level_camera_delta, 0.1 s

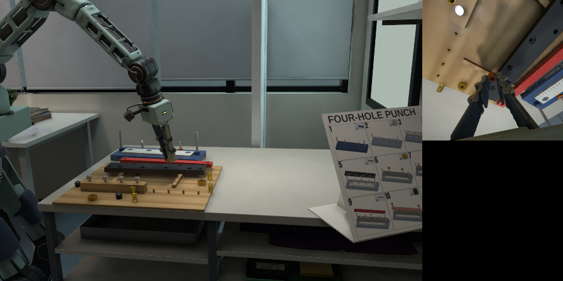R -141 345 1172, 20 97 16, -63 0 77, 17. Base. Camera 439, -1 25 97, 100 2 0

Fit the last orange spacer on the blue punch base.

R476494555500489500483 B500500500
